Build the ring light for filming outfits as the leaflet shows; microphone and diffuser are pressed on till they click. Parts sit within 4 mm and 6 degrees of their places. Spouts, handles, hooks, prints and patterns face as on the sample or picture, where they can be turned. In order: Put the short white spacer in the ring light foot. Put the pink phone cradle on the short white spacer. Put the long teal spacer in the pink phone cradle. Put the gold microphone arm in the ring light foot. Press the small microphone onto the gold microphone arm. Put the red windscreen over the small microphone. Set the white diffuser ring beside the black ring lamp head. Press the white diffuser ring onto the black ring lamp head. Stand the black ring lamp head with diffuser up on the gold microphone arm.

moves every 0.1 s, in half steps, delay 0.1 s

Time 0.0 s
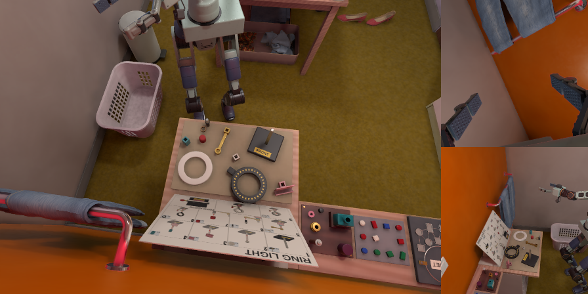C569 R435596366428507431568488428138e530565485

hold
B505500500
B518500500
B534500501
B544500501
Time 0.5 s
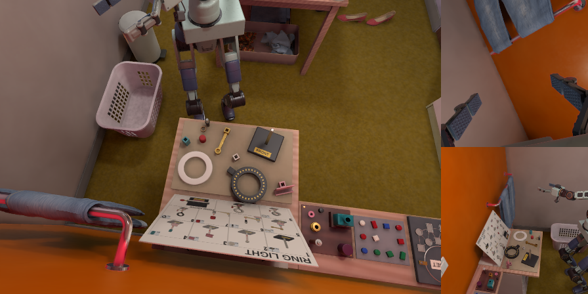C569 R436596362428507431568488428138e530565482

B543500501
B533500501
B517500500
hold
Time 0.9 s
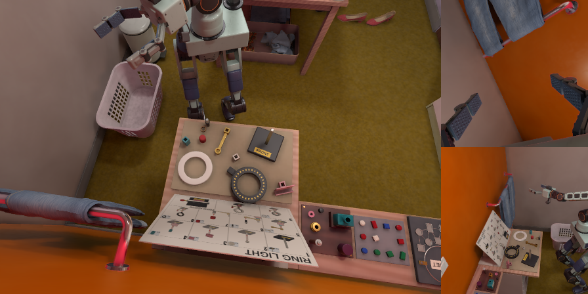C569 R440596344428507431568489428138e534565465

hold
hold
hold
hold
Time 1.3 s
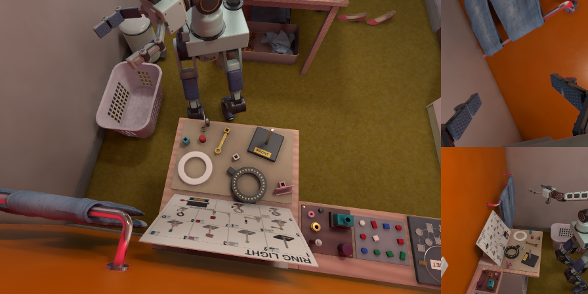C569 R439596345428507431568488428138e534565465

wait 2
R501500498502500501500
R501498496505498506500
R503496490512498511500
R502496484516498516500e499496487
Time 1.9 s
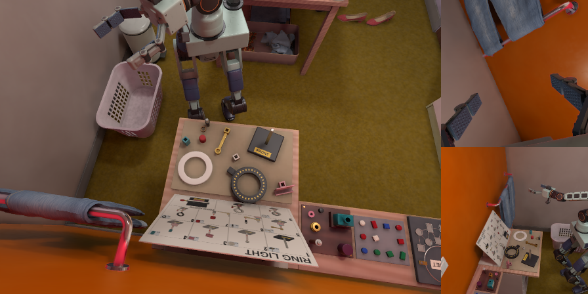C569 R440596345428507430569491428138e534565464

R504496481519496521500e492492487
R502496477524494525500e492492484
R505494472528494530500e495494479
R506494467532494535500e492494477
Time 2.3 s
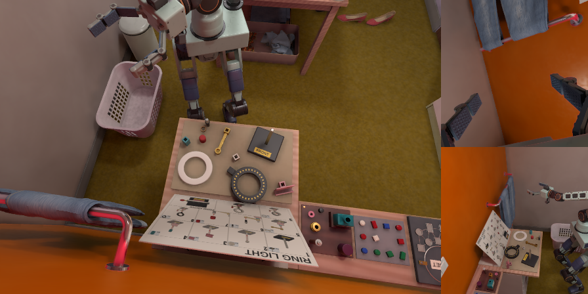C569 R440595341429506430571512430138e534564461

R507494463537492538500e490492476
R507494459541490542500e489490475
R510494455544488546500e484488474
R511498454544488549500e480488473
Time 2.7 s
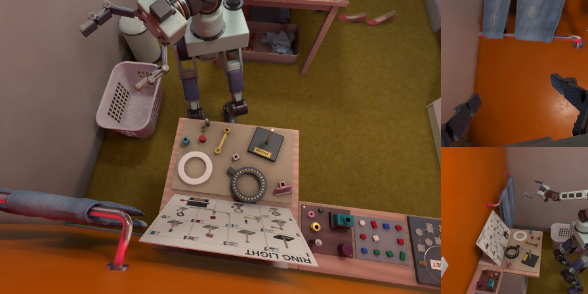C569 R442593333432506427565550443138e532563455

R516502450547484551500e473484476
R524506446553480553500e465480480
R532516444558472556500e453474486
R546536442564460558500e435468495
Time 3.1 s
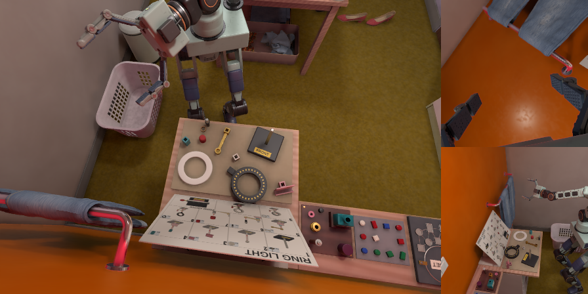C569 R445594322438508422543587474138e528560450

R564562448568448556500e410462505
R582592465568438549500e393460509
R589616485564434541500e383466505
R588636504563432535500e381474494
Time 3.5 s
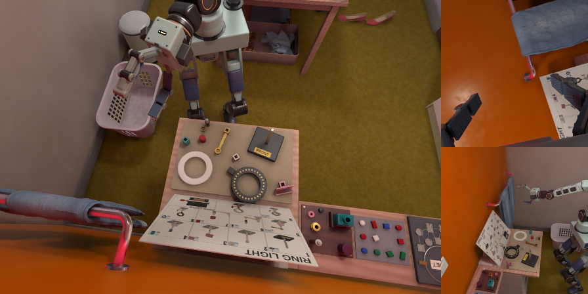C569 R458606311461528412502596530138e512553449

R588646518559432535500
R584648530556430535500
R580644535549428538500
R573632532541426539500
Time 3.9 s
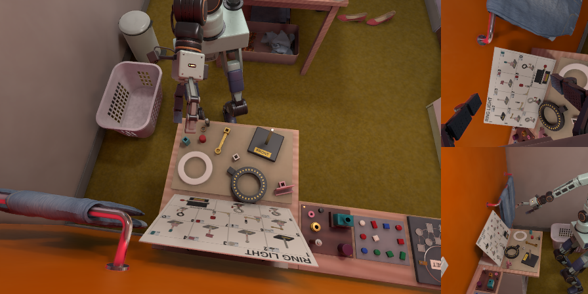C569 R477636315492559420454569556138e489549446

R567616526534426539500
R564604521528426537500
R558590515518430533500
R553584511512434531500
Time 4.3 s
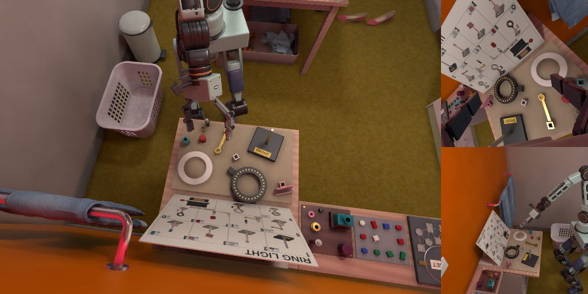C569 R491662321511579439412536531138e472552431

R551578507507438527500
R547570506505442523500
R541564507504446522500
R535556506503454520500
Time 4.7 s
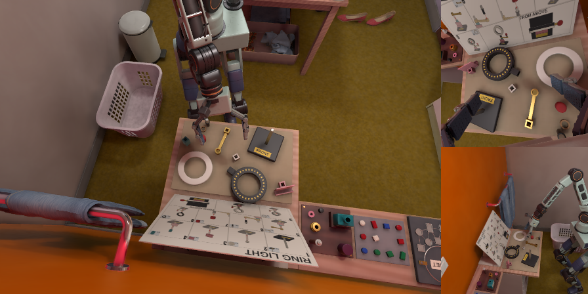C569 R502679323519586452402515487138e465558416

R531548508501460516500
R524540507501468513500
R518532506500476510500
R514522505501484506500
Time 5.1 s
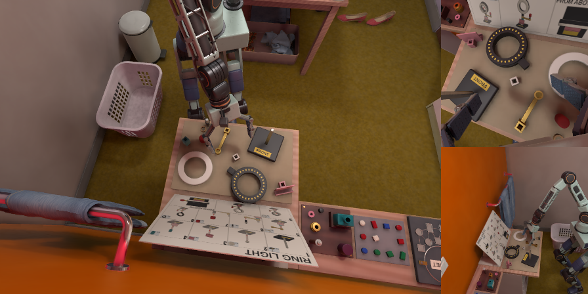C569 R509690325521589460410503457138e465564405

R508512503500490503500
hold
hold
R500500500500502500460
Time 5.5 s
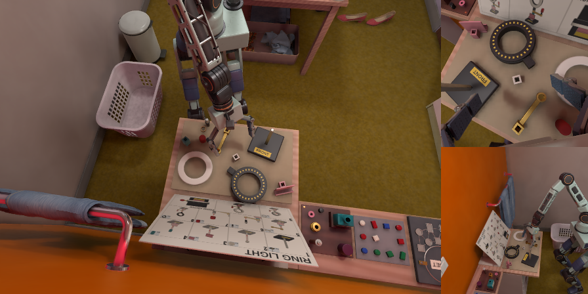C569 R511694325522590462414500450138e465565403

R500500500500500500460
R500500500500500500460
R497500500500500500460
R500500500500500500460
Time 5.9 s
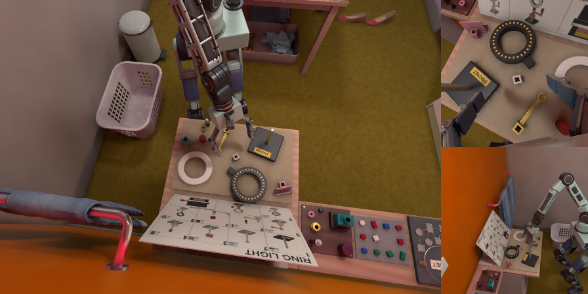C569 R511694325522590462413500450121e465565403

R500500500500500500460
R500500500500500500460
R500500500500500500462
hold
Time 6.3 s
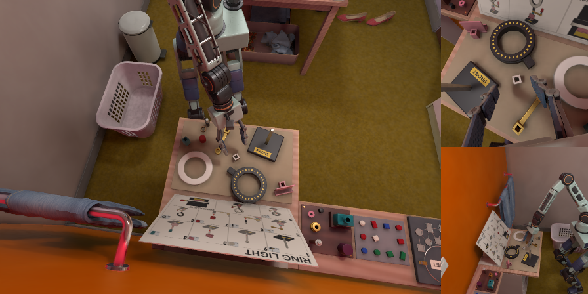C569 R511694325522590462413500450063e465565403

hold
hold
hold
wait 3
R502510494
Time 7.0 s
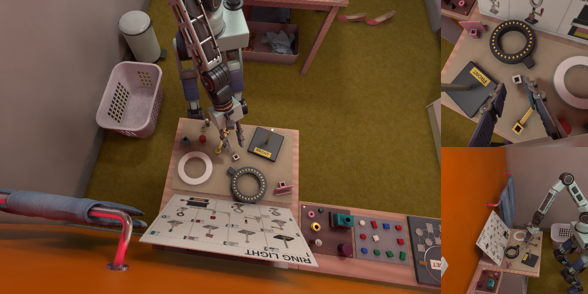C569 R511694325522590462413500450040e465565403

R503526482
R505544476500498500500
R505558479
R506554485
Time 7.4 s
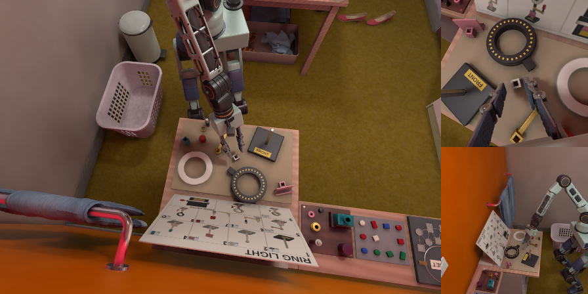C569 R512701322522590462414500449040e467569397

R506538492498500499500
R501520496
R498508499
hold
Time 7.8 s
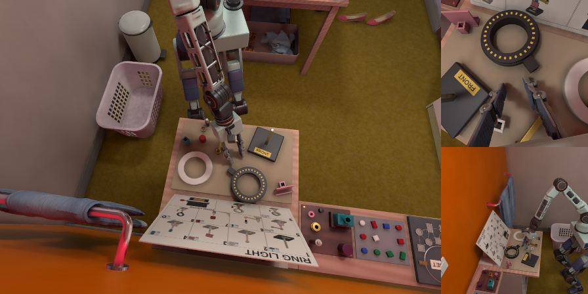C569 R513708320523590462414500449040e472573391

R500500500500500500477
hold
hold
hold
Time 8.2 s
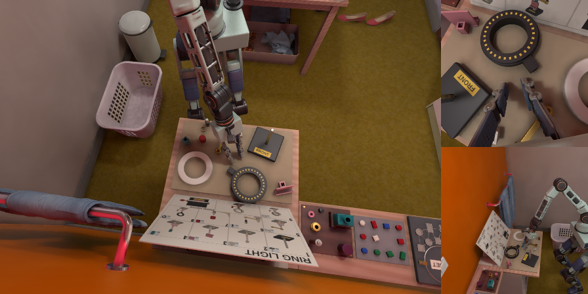C569 R512708320523590462414500449024e472573391

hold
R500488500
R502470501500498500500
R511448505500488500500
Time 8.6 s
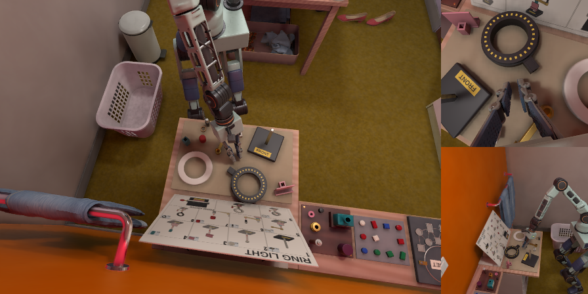C569 R513706320523590462414500449017e472573391

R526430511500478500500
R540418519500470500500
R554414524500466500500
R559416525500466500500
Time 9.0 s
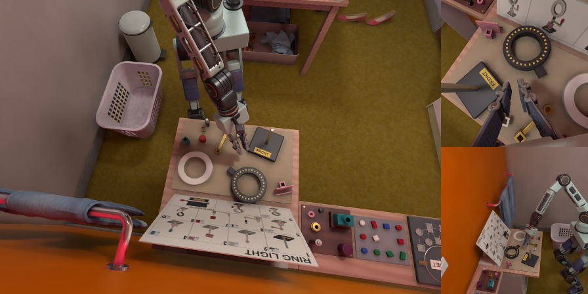C569 R519691323529590466424500435017e459570398

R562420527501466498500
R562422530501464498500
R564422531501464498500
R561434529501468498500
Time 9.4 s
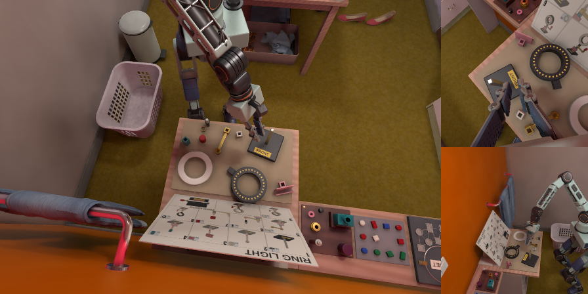C569 R532673329536590474443499418017e452570403

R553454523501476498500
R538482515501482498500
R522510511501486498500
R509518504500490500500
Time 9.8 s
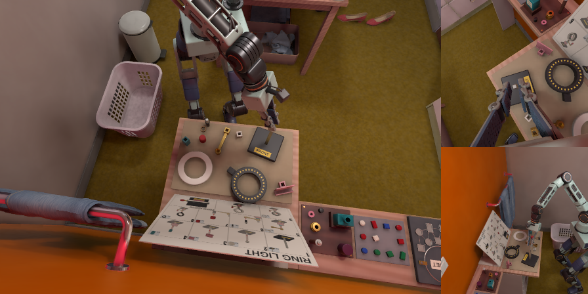C569 R542665334540590481458500409017e451571402

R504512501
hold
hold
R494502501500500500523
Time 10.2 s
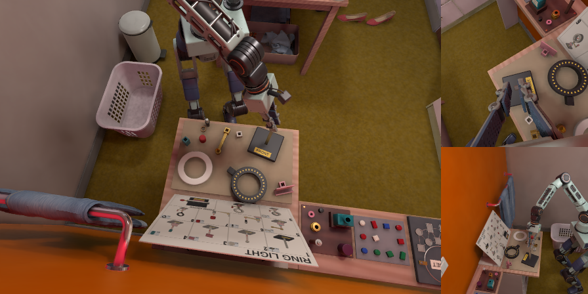C569 R543667334541590482461500408017e451573399

R484514506502494501500
R467530511500484503500
R447550516501474506500
R431562522501466506500
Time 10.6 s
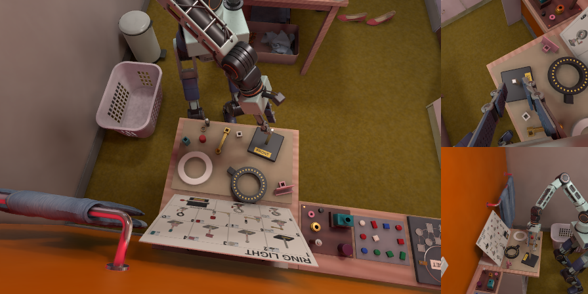C569 R538672335540590486468499405040e448575399

R423568521503464507500
R423570521501464508500
R431574522501464508500
R439574520501466508500
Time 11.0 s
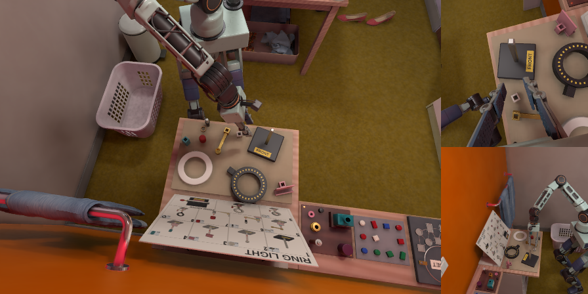C569 R522687340538592498495500400040e436586397

R461564514501472508500e480544480
R484548508501480506500
R498526503
R500508500499498502500
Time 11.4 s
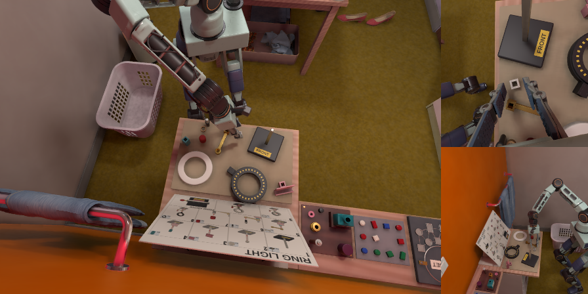C569 R514699343534594505513501401040e431596393

hold
hold
R504520501
R508538503
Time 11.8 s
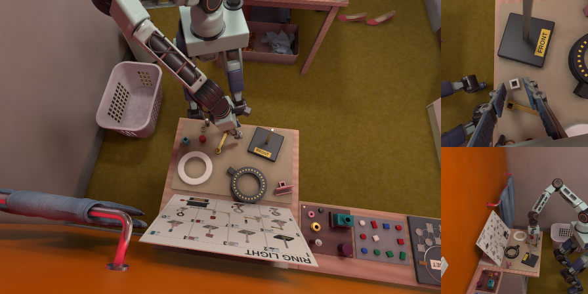C569 R515700343534594505513500401040e431596392

R508542503
R506532502
R504518501499500502500
hold
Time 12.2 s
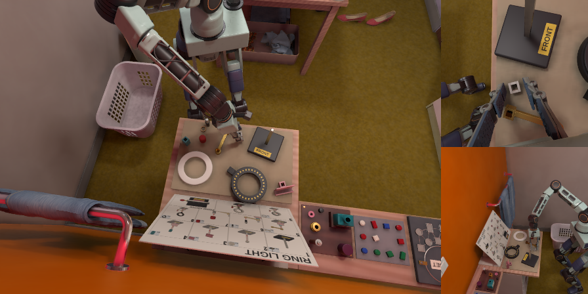C569 R516708343533594505513500401040e433599389

hold
R500498500500500500477
hold
R500500500
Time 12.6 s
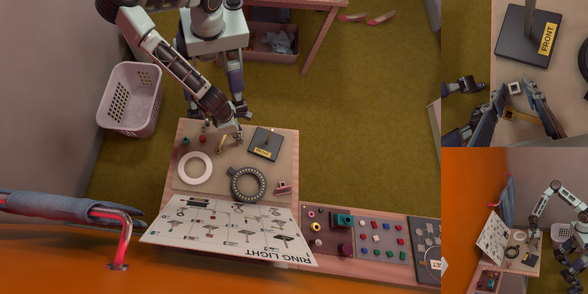C569 R516708343533594504514500401033e433599389

hold
hold
hold
R500498500500500500493
R500482500
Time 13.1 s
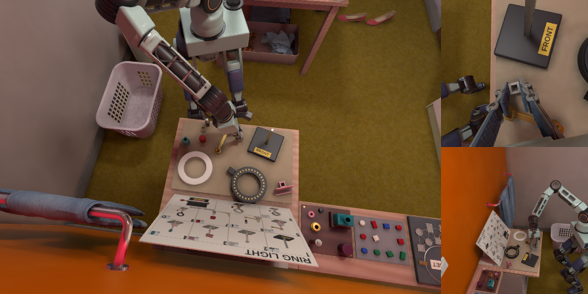C569 R516708343533594504514500401021e433599389

R503462500500504500504
R512442496500512500500
R529428491500522500500e515456520
R542418486500528500500e529450518
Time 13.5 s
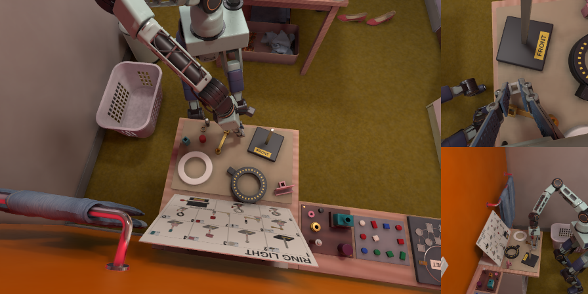C569 R518698343533594502507500400021e434594391

R549416483500528500500
R553416481501528498500
R557416482501530498500
R558418480500530500500
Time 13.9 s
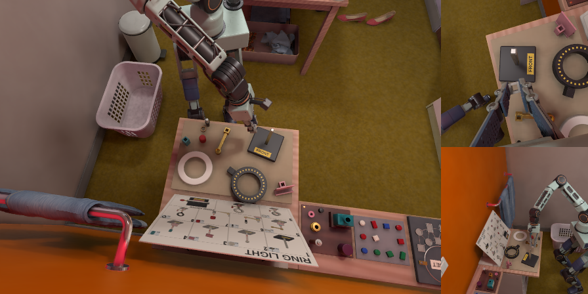C569 R529680339533594495485500401021e442582395

R558422480498528499500
R550442482498524499500
R540466485498518499500
R527494490500514500500
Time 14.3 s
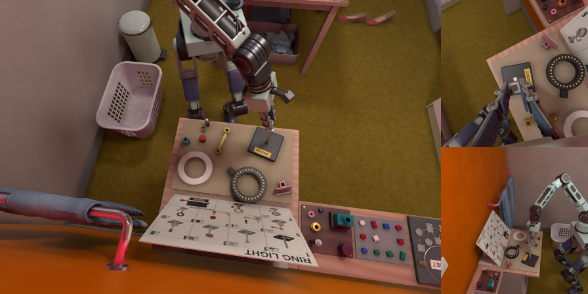C569 R540665335531594488466499406021e454573398

R513516495500510500500
R505516496
hold
hold
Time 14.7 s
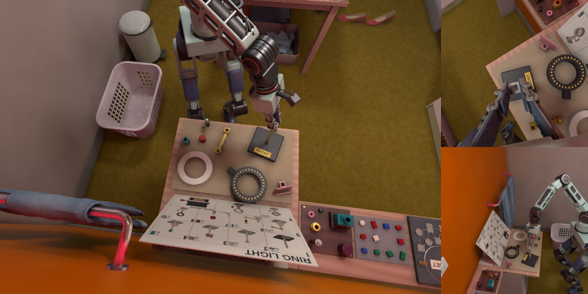C569 R544667334530594486461499408021e458572397

hold
R498514499
R498526496501500498500
R500528497e493514485
R500524500e496512488
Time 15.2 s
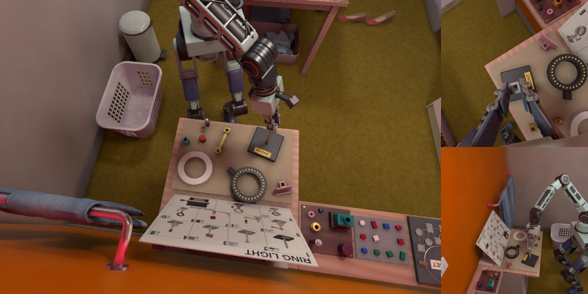C569 R543670334531594487461500408021e458573396

R500528500e501508488
R500540500e503512485
R500558500e505518479
R500572500e509522474
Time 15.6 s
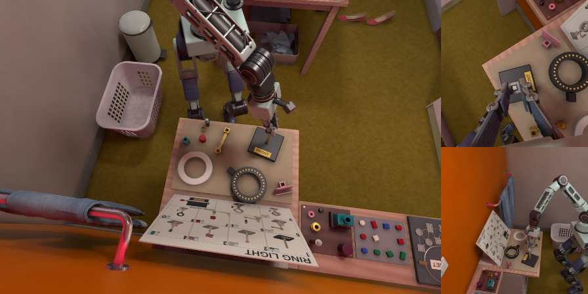C569 R543678334531594487461500408021e458576392

R500576500e513524472
R498576499e514526470
R500572500e514524473
R500564500e515522476
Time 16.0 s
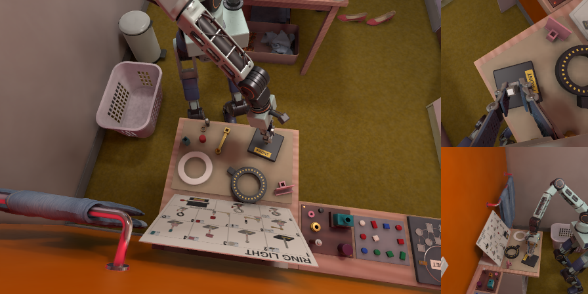C569 R543693334531594487461500408021e460581387

R500546500e510518483
R499526502e507510490
R499512502e503504495
R500504500
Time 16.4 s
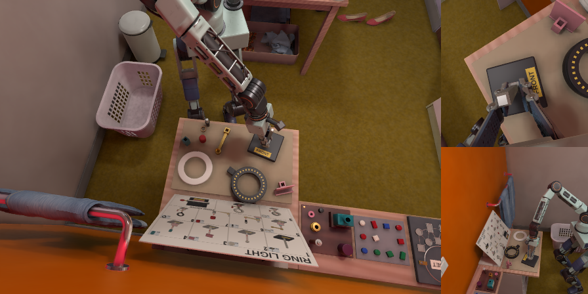C569 R543703334531594487461500408021e463585383

hold
hold
R500500500500500500512
hold
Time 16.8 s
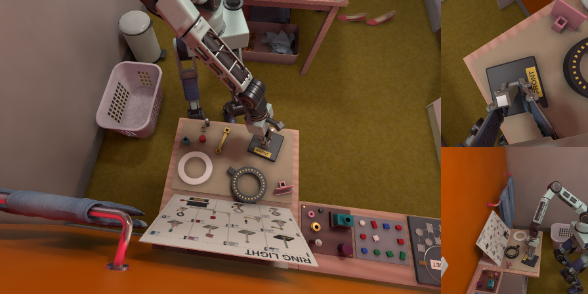C569 R543704334531594487461500408022e463585382

hold
hold
R490494503
R473484510
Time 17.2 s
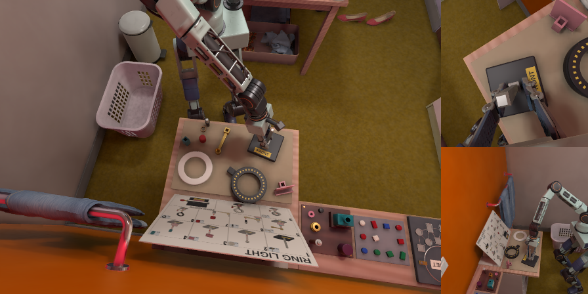C569 R542703334531594487461500408033e462584383

R457472516500504500500
R444466517500510500500
R446468496500518500506
R460472464500526500500
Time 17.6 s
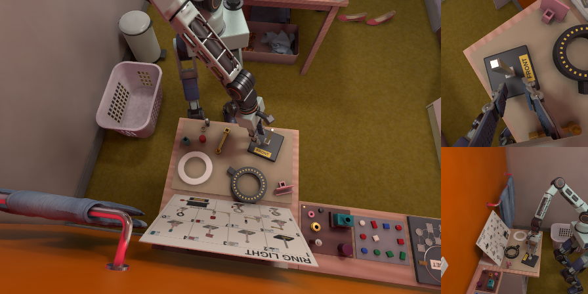C569 R533698337530594485456500410033e457579389

R479478436500534500500
R500480424500538500500
R519482422500538500500e546506476
R530484423499538502500
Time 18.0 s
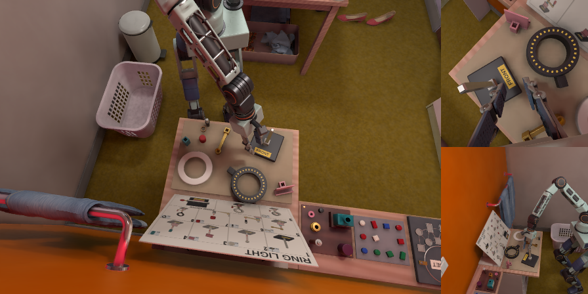C569 R530693323526594478435500424039e460577391

R539486427499538502500
R548486433500538500500
R552490437500538500500
R557492440497538500500
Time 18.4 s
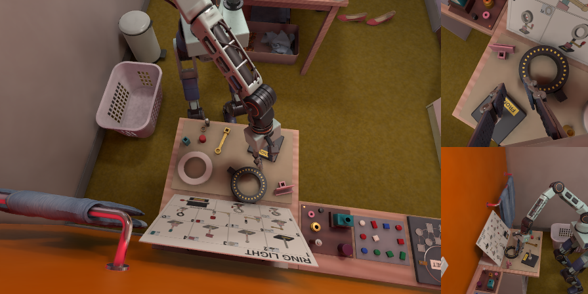C569 R539690307518594472416500446039e473579385

R563498449497536500500
R566508459497536500500
R555518471497532500500
R536524484497524500500e546526486
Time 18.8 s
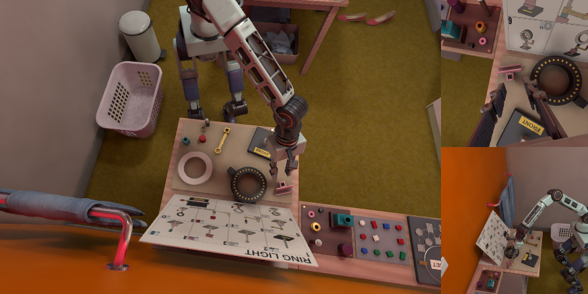C569 R553690297510594468404500471039e491585379

R516522492497514500500
hold
hold
hold
